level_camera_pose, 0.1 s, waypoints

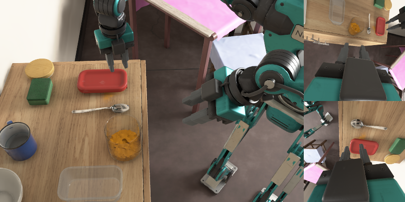R -102 616 633, 0 100 1, -93 1 -37, 31. L 83 515 384, -59 78 20, 3 -23 97, 36. Camera 777, 0 78 62, 100 0 0
R475654408500600501407501463031 L521629346441578520503477597036

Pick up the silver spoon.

R471656406500600500414500448031 L519629347438575523510478597036
